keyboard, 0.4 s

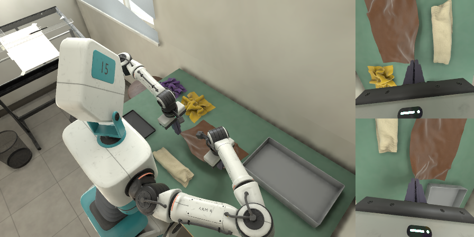R 120 905 491, 11 99 11, 72 -16 67, 3. L -67 904 690, 11 99 11, -72 16 -67, 2. Base. Camera 1025, -6 76 65, 100 7 0

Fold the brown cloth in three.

R> a25 f21 s23 k3 j3 L> a25 f22 s23 k3 j3
